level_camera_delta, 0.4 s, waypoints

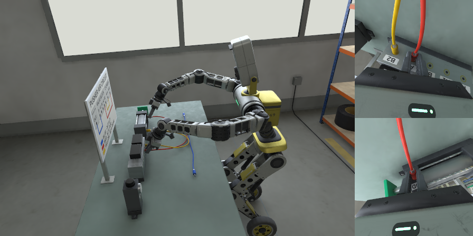R -244 821 1522, -50 84 -22, 6 -21 -97, 14. L -220 821 1131, -54 83 14, 6 20 -98, 14. Base. Camera 881, -3 49 87, 100 7 0

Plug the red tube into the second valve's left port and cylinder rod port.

R500500500501500502524 L500500500500500501524 B500500500
